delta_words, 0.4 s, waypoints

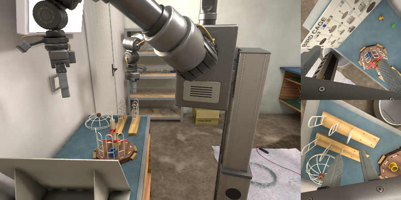R -117 355 1170, 0 100 0, 58 0 -81, 32. L -273 165 575, 0 100 0, -45 0 89, 110. Base. Camera 1451, 0 34 94, 100 1 0

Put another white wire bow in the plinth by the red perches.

R right 2 down 60 away 1 cw 28 L left 7 down 1 near 6 ccw 2 B500500500
